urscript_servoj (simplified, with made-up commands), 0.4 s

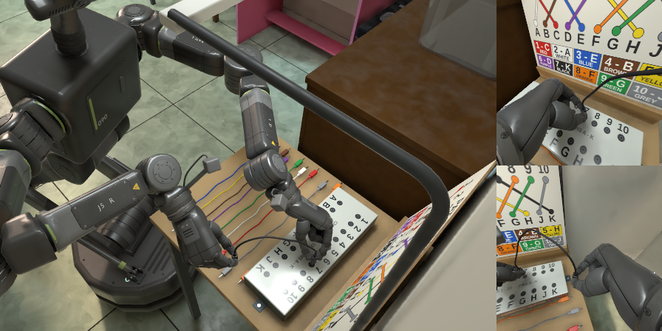R joints 125 53 -112 124 54 -83 141, 547 -235 167, 44 28 -85, 55 -84 0, 0, tips 15 37 124, 16 59 126, 6 45 62, -10 42 56, -22 42 51. L joints 97 -3 -93 59 48 -60 110, 693 -129 88, 22 -47 -85, -91 -41 0, 0, tips 16 -37 124, 16 -59 126, 7 -45 63, -10 -43 56, -22 -42 51. Torso joints 175. Base. Camera 714 -543 900, -24 57 -79, 92 39 0
right: servoj([2.1874, 0.9304, -1.9484, 2.1580, 0.9430, -1.4516, 2.4641])
right: rq_move(255)
right: set_thumb([0.015, 0.037, 0.124])
right: set_index([0.016, 0.059, 0.126])
right: set_middle([0.006, 0.045, 0.062])
right: set_ring([-0.010, 0.042, 0.056])
right: set_little([-0.022, 0.042, 0.051])
left: servoj([1.6978, -0.0439, -1.6222, 1.0256, 0.8291, -1.0411, 1.9151])
left: rq_move(255)
left: set_thumb([0.016, -0.037, 0.124])
left: set_index([0.016, -0.059, 0.126])
left: set_middle([0.007, -0.045, 0.063])
left: set_ring([-0.010, -0.043, 0.056])
left: set_little([-0.022, -0.042, 0.051])
set_torso([0.175])
set_base([0.000, 0.000, 0.0000])

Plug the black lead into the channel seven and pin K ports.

right: servoj([2.1871, 0.9276, -1.9468, 2.1571, 0.9446, -1.4532, 2.4655])
right: set_thumb([0.017, 0.046, 0.121])
right: set_index([0.018, 0.049, 0.123])
right: set_ring([-0.011, 0.042, 0.056])
right: set_little([-0.022, 0.042, 0.050])
left: servoj([1.6936, -0.0397, -1.6232, 1.0313, 0.8242, -1.0401, 1.9189])
left: set_thumb([0.017, -0.047, 0.121])
left: set_index([0.017, -0.048, 0.122])
left: set_ring([-0.010, -0.042, 0.056])
set_base([0.000, 0.000, -0.0001])
